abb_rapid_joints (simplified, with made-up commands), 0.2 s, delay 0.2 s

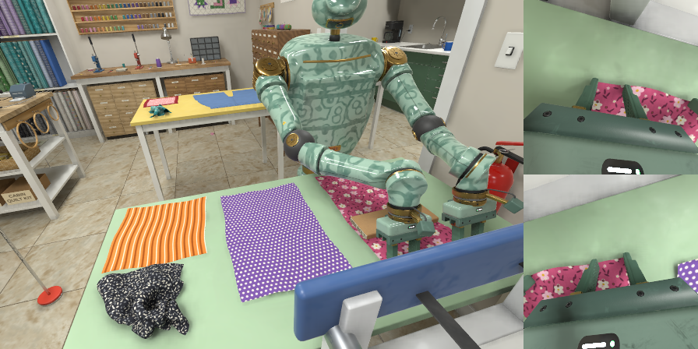R joints 68 2 -50 50 60 -96 65, 667 -85 822, 30 -1 -95, -1 -100 0, 44. L joints 63 2 -39 54 53 -100 60, 666 104 822, 31 0 -95, 0 -100 0, 44. Torso joints 290. Base. Camera 995 -493 1338, -84 19 -51, 25 97 -5
T_ROB_R: MoveAbsJ [67.8,2.1,-50.2,49.9,60.4,-95.5,64.5], v10, fine, tool0;
T_ROB_R: g_MoveTo 44.2;
T_ROB_L: MoveAbsJ [62.5,1.7,-38.5,54.4,52.9,-99.7,60.2], v10, fine, tool0;
T_ROB_L: g_MoveTo 44.5;
Set_torso [290.2];
Set_base [0.0,0.0,0.0];

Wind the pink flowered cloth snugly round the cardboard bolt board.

T_ROB_R: MoveAbsJ [67.3,1.9,-50.5,49.4,59.7,-94.3,64.1], v20, fine, tool0;
T_ROB_L: MoveAbsJ [62.0,1.6,-39.0,53.8,52.1,-98.3,59.8], v30, fine, tool0;
Set_base [-0.1,0.0,0.0];
